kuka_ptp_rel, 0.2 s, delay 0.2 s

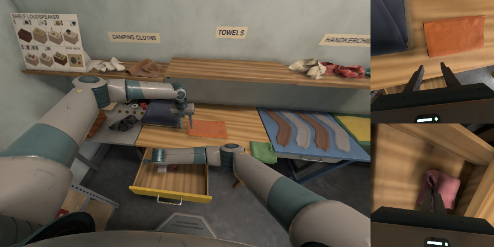R joints 51 -6 -99 80 35 -79 -2, 479 174 679, 27 4 -96, 95 12 28, 7. L joints 85 23 -102 87 90 -67 64, 646 51 892, 0 -16 -99, -1 -99 16, 56. Torso joints 763. Base. Camera 135 9 1487, 67 7 -74, 10 -100 0

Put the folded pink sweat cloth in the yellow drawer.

R: PTP_REL {A1 0.74, A2 -0.12, A3 -0.61, A4 -0.81, A5 0.12, A6 1.24, A7 -0.62}
R: GRIP(4.3)
